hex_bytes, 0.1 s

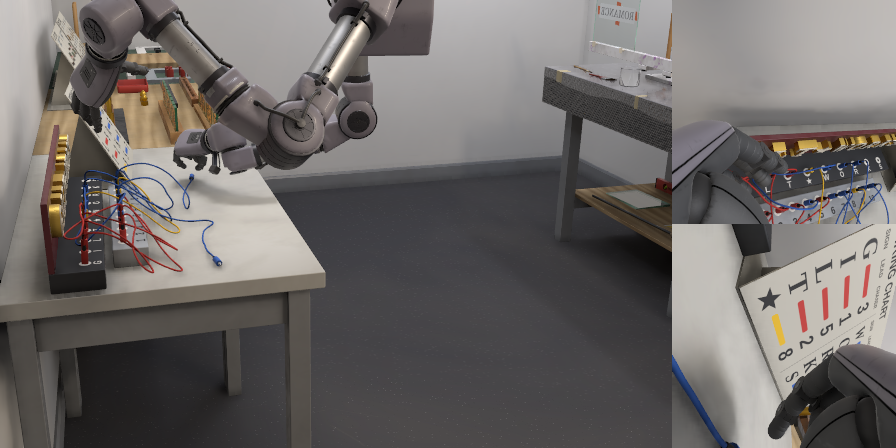R -379 606 2156, -9 68 72, -96 -25 12, 11, tips 15 28 124, 22 64 125, 5 44 74, -11 40 66, -27 38 59. L -386 280 1480, 25 46 85, 83 -55 5, 96, tips 15 12 123, 26 -105 124, 5 -106 125, -16 -106 122, -40 -102 103. Base. Camera 648, 0 34 94, 100 0 0

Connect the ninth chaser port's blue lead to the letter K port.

800800800800800800E35800800800800800800800800800800800800800800800800800800800800800000800800800800800800800800800800800800800800800800800800
